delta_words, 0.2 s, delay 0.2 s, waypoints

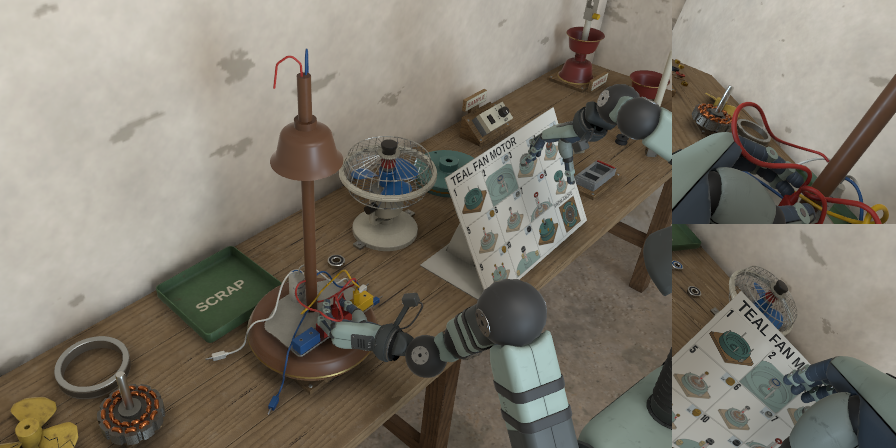R 417 747 1135, 0 100 0, -60 0 80, 81, tips 13 -10 103, 18 89 104, 3 90 105, -11 90 102. L -6 894 904, -36 12 93, 93 0 36, 14, tips 14 -25 105, 20 -51 106, 6 -51 106, -8 -36 47. Camera 1060, 0 61 79, 100 0 0

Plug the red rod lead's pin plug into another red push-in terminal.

R left 1 cw 1 L up 5 away 2 tipnear 2 open 3t500501499i500498500m500498500r500502506
